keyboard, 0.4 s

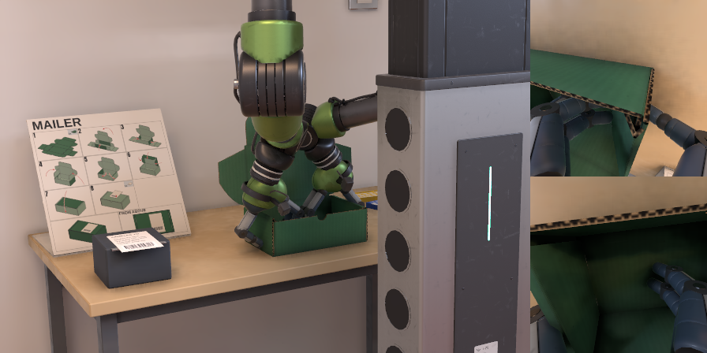R 127 476 1749, -4 100 -3, -91 -5 -41, 94, tips 0 -61 143, 12 54 147, -12 47 146. L 10 469 1676, 19 91 37, -88 32 -35, 36, tips 0 38 131, 12 -16 128, -12 -14 128. Base. Camera 492, -1 20 98, 100 3 0

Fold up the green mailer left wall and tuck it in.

R> x15 L> a10 f2 s2 k2 j4 x36 thumb 0 -6 -5 index 0 5 -1 middle 0 5 -1
